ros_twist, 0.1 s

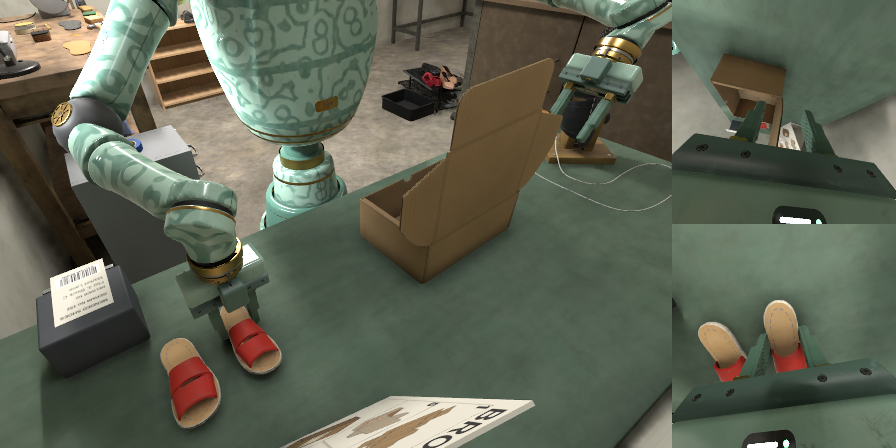R 471 -377 20, -1 0 -100, -2 100 0, 41. L 553 255 179, 2 -61 -79, 100 5 -1, 51. Base. Camera 873 -437 502, -66 41 -63, 55 83 -5

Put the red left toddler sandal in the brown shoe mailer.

right_twist: {linear: {x: 0.005, y: 0.021, z: 0.215}, angular: {x: 0.00, y: -0.02, z: 0.08}}
right_gripper: {position: 0.031}
left_twist: {linear: {x: 0.000, y: 0.000, z: 0.000}, angular: {x: 0.00, y: 0.00, z: 0.00}}
left_gripper: {position: 0.051}
cmd_vel: {linear: {x: 0.000, y: 0.000}, angular: {z: 0.00}}
